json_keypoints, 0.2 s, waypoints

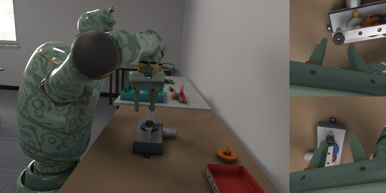R 410 -218 182, -1 0 -100, -96 -27 1, 44. L 452 19 159, 0 1 -100, -48 -88 0, 44. Base. Camera 392 -892 383, 2 97 -23, 100 -1 5
{"right": {"points": [411.3, -218.0, 302.1, 441.0, -209.4, 181.8, 379.1, -226.7, 182.4]}, "left": {"points": [452.2, 17.9, 279.5, 436.5, -9.3, 159.3, 467.4, 46.7, 159.6]}, "base": [0.0, 0.0, 0.000]}

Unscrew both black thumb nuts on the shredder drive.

{"right": {"points": [415.3, -212.1, 298.8, 441.4, -228.3, 178.5, 387.0, -194.3, 179.2]}, "left": {"points": [452.0, 18.3, 279.7, 436.6, -9.3, 159.6, 467.1, 47.0, 159.9]}, "base": [0.2, -0.3, 0.000]}
